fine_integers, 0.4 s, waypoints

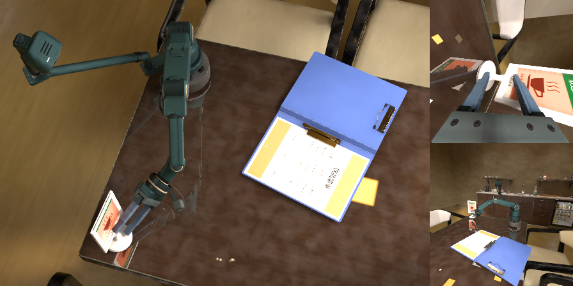R 385 -390 48, 28 -89 -36, 3 -37 93, 54. Camera 1002 -355 1619, -41 17 -89, 48 88 -5
38480,-39008,4826,19402,2241,2596,5351

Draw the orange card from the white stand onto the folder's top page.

38479,-39014,4839,19524,2227,2615,5952
